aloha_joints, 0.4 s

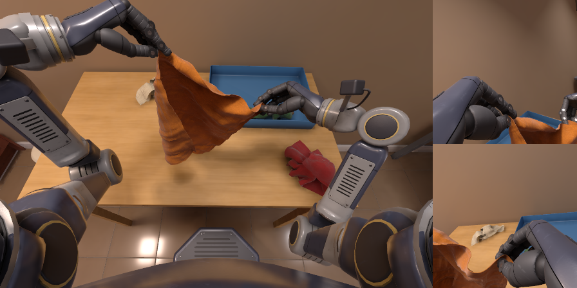R joints 24 14 -3 127 59 -95 31, 414 -109 1156, 3 85 -53, 100 0 6, 0, tips 16 48 121, 22 56 126, 4 54 124, -13 50 122, -28 52 109. L joints 22 48 -1 121 74 -99 15, 418 101 1304, 18 -68 -71, -71 41 -57, 0, tips 15 -48 123, 25 -51 126, 3 -46 124, -12 -46 122, -28 -49 110. Torso joints 677. Base. Head 0 60. Camera 100 0 1522, 50 0 -87, 0 -100 0
[0.384, 0.844, -0.020, 2.120, 1.284, -1.736, 0.260, 0.00, 0.015, -0.048, 0.123, 0.025, -0.051, 0.126, 0.003, -0.046, 0.124, -0.012, -0.046, 0.122, -0.028, -0.049, 0.110, 0.413, 0.250, -0.050, 2.213, 1.038, -1.649, 0.541, 0.00, 0.016, 0.048, 0.121, 0.022, 0.056, 0.126, 0.004, 0.054, 0.124, -0.013, 0.050, 0.122, -0.028, 0.052, 0.109, 0.677, 0.000, 0.000, 0.000, 0.000, 1.045]

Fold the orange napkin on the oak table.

[0.508, 0.838, -0.084, 2.091, 1.359, -1.787, 0.317, 0.00, 0.018, -0.072, 0.110, 0.019, -0.034, 0.119, 0.005, -0.039, 0.121, -0.012, -0.047, 0.122, -0.028, -0.049, 0.110, 0.449, 0.556, -0.046, 2.149, 1.174, -1.845, 0.490, 0.00, 0.018, 0.065, 0.113, 0.020, 0.041, 0.119, 0.005, 0.048, 0.121, -0.013, 0.051, 0.122, -0.028, 0.053, 0.109, 0.678, 0.000, 0.000, 0.000, -0.001, 1.045]
